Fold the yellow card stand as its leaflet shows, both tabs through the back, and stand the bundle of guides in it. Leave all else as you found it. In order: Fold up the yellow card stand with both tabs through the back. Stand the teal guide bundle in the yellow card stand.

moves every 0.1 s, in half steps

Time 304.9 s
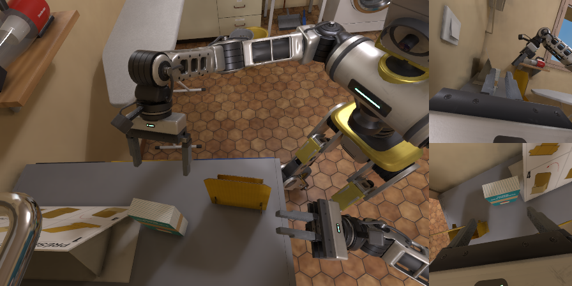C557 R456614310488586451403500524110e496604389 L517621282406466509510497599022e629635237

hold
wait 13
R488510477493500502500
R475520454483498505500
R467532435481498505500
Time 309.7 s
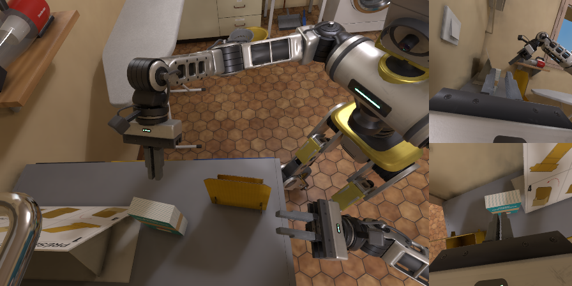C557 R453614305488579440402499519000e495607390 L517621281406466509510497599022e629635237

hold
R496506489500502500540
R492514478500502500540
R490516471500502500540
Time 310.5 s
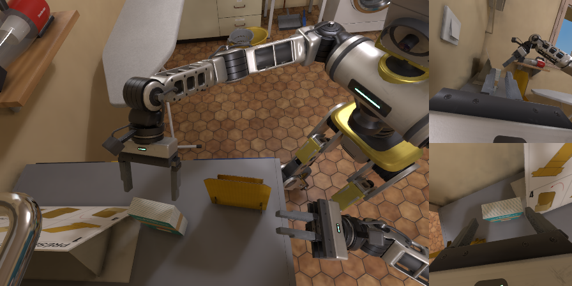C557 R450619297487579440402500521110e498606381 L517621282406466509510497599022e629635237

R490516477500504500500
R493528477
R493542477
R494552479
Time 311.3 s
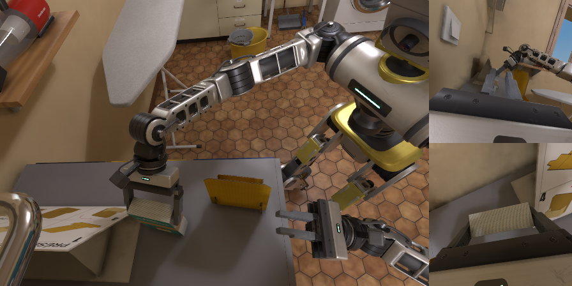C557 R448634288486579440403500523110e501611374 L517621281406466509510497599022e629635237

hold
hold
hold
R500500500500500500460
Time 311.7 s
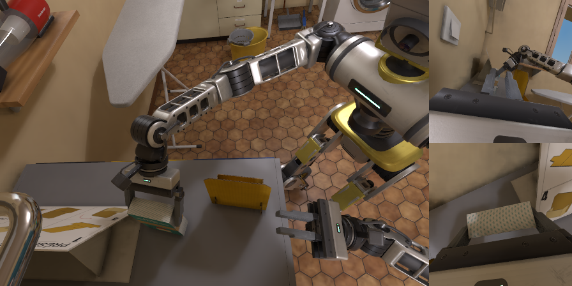C557 R448636288486579440403500523110e501611374 L517621282406466509510497599022e629635237

R500500500500500500460
R501500498500500500490
R501500498500500500490
R500500500500500500490
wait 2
R500476500
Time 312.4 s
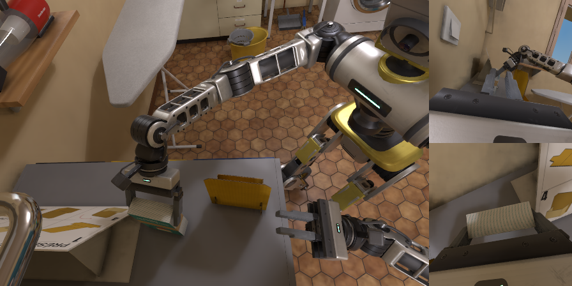C557 R447636288486579440403500523105e501611374 L517621282406466509510497599022e629635237

R500452503
R504430511499498502500
R507428529
R511432553497496500500
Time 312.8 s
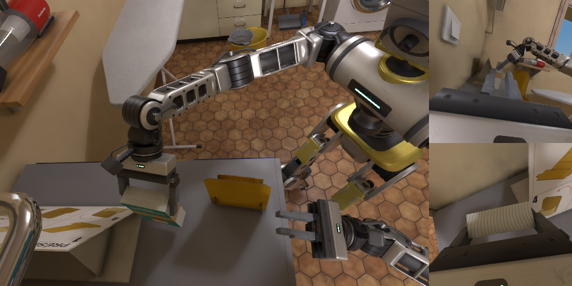C557 R448623292486579440403500522105e501605375 L517621281406466509510497599022e629635237

R519440572
R530450581500496500500
R544456576500494500500
R559466563500494500500
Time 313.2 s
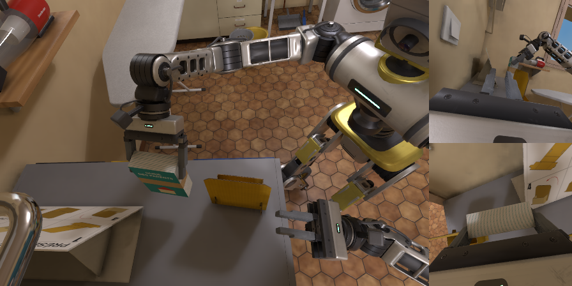C557 R454613307488579440402500519105e495607392 L517621281406466509510497599022e629635237

R569476548e490520557
R584484524500496500500
R594490501
R600496488
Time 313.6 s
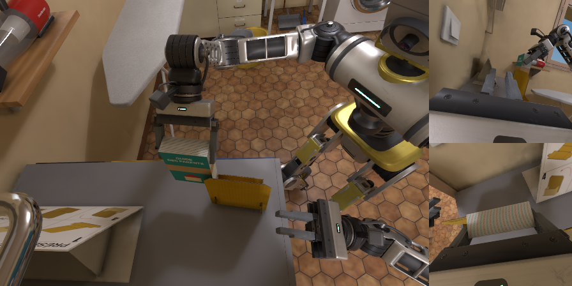C557 R474610313489579439401499517105e493610402 L517621281406466509510497599022e629635238

R600498481500498497500
R597500475
R588500473
R570498477
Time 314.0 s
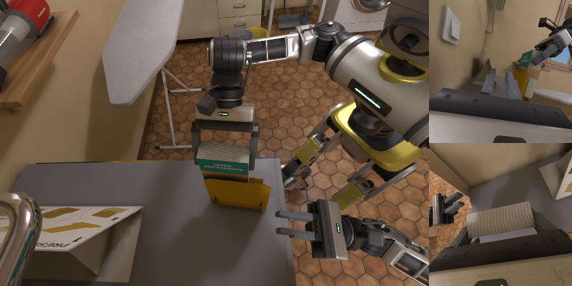C557 R492610308490579439401500516105e494611399 L517621281406466509510497599022e629635238

R548498485
R525498492
hold
hold
hold
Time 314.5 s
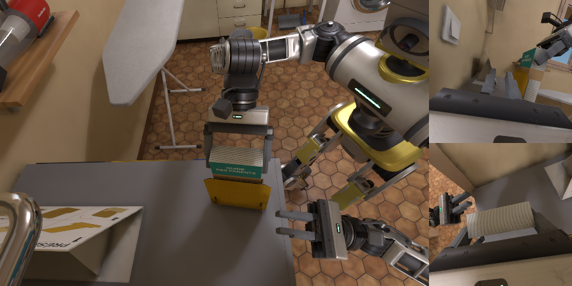C557 R498610306490579439401500516105e494610396 L517621281406466509510497599022e629635238

R502514501
R502532501
R499546502
R499550502
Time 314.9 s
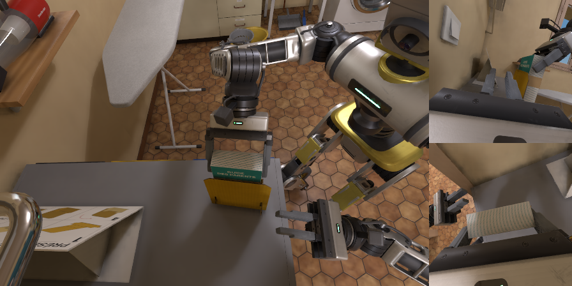C557 R498615306490579439401500516105e494614398 L517621281406466509510497599022e629635238

R502560501
R502568501
R500558500
R502542501
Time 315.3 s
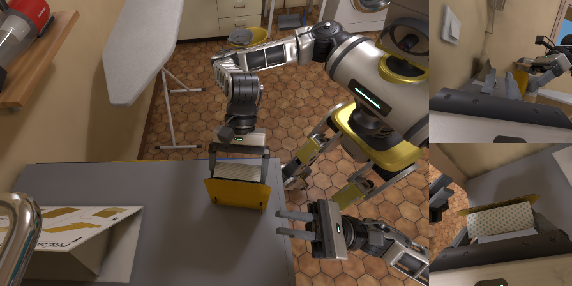C557 R498630306490579439401500516105e494623402 L517621281406466509510497599022e629635238

R502530501
R502520501
R499510502
hold
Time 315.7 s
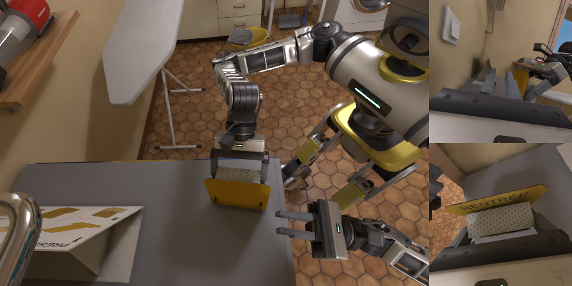C557 R498635306490579439401500516105e494625403 L517621281406466509510497599022e629635238

hold
hold
R503500500500500500510
hold
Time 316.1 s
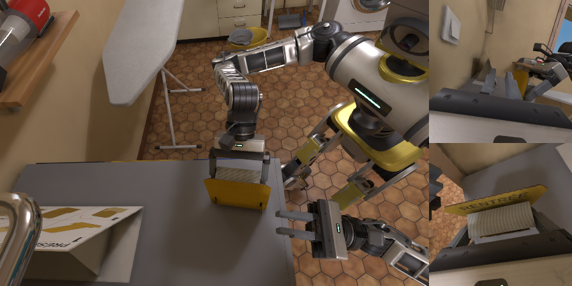C557 R498635306490579439401500516110e494625403 L517621282406466509510497599022e629635238

hold
hold
R499488507
R502466517
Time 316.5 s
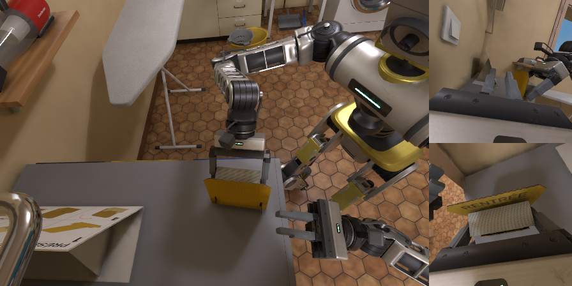C557 R498633307490579439401500516110e494625403 L517621281406466509510497599022e629635238

R505448529
R507440539
R509438553
R512438568
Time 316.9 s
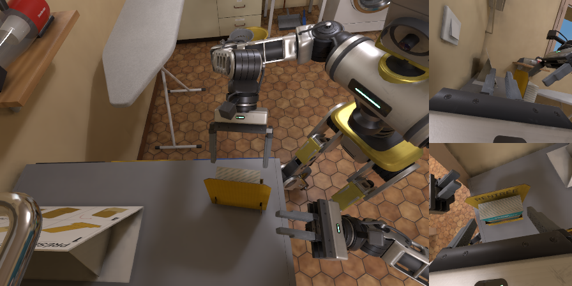C557 R500622315490579439401500516110e493619408 L517621281406466509510497599022e629635238

R512446568
R509460556
R506476533
R502490514
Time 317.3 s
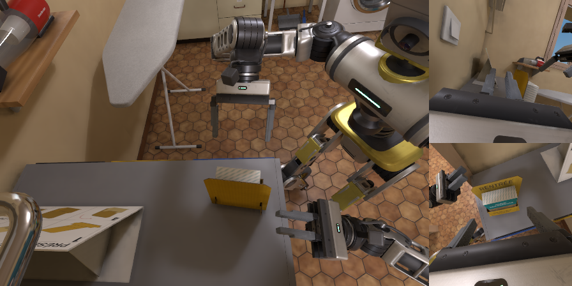C557 R502613327490579439401500516110e494615415 L517621282406466509510497599022e629635238

hold
hold
hold
hold
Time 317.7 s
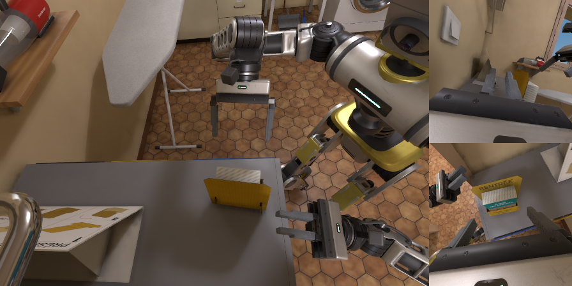C557 R501613327490579439401500516110e494615416 L517621282406466509510497599022e629635238

hold
hold
hold
hold
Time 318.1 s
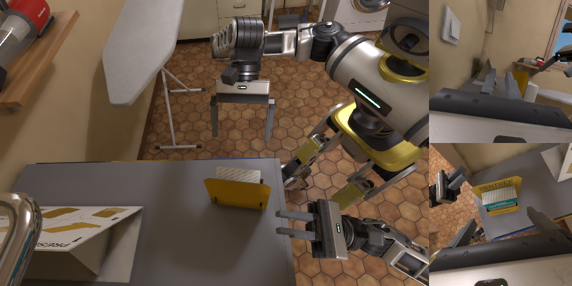C557 R501613327490579439401500516110e494615416 L517621282406466509510497599022e629635238

done
